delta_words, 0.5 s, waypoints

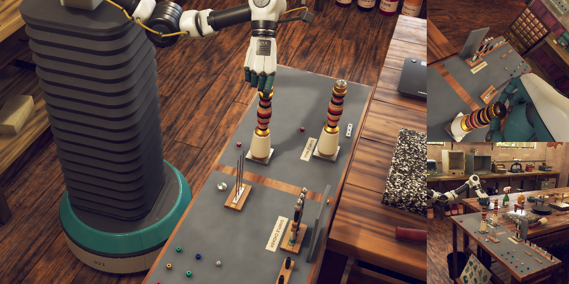R 141 806 1071, 1 100 0, -10 0 -99, 13, tips 17 27 106, 17 66 108, 6 44 65, -9 41 58, -22 41 53. Base. Camera 1895, 1 67 74, 100 -1 0

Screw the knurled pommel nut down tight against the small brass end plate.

R right 0 ccw 44 open 7t499495500i500504500m500500506r500499505l501498503 B500500500
